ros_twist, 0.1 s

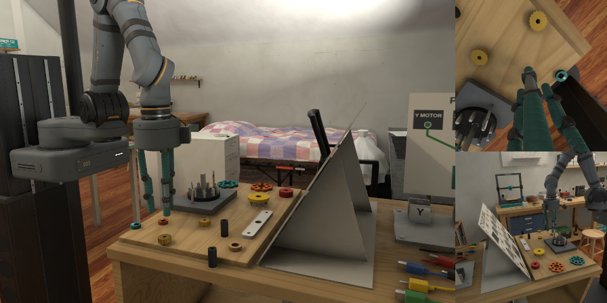R 454 -101 54, 0 0 -100, -11 -99 0, 35. Base. Camera 891 -716 330, -40 90 -20, 92 40 -2

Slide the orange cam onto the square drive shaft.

twist: {linear: {x: -0.008, y: -0.005, z: -0.020}, angular: {x: 0.00, y: 0.00, z: -0.09}}
gripper: {position: 0.035}
cmd_vel: {linear: {x: 0.000, y: 0.000}, angular: {z: 0.00}}
